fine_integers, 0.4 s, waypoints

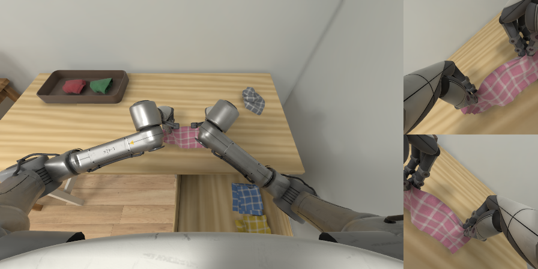R 554 -35 930, -2 0 -100, 100 9 -2, 0, tips 17 41 136, 26 54 136, 6 54 137, -11 52 132. L 552 136 932, -1 0 -100, -99 12 1, 0, tips 16 -39 135, 25 -54 136, 7 -53 137, -11 -51 131. Base. Head 0 56. Camera 126 1 1519, 56 0 -83, 0 -100 0
55376,-3527,92966,-21113,-23131,231,0,1692,4146,13552,2650,5366,13561,642,5418,13692,-1117,5151,13160,55233,13558,93186,20765,-23448,-143,0,1649,-3863,13514,2503,-5441,13581,657,-5344,13670,-1110,-5133,13090,0,0,0,13,9758

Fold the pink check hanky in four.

58304,-3542,92031,-21111,-22923,471,0,1900,6100,12860,2272,4313,13142,615,4794,13264,-1118,5145,13161,58146,13508,92304,20769,-23219,-354,0,1849,-5763,12914,2284,-4556,13275,590,-4724,13369,-1111,-5208,13084,2,-8,-3,13,9759
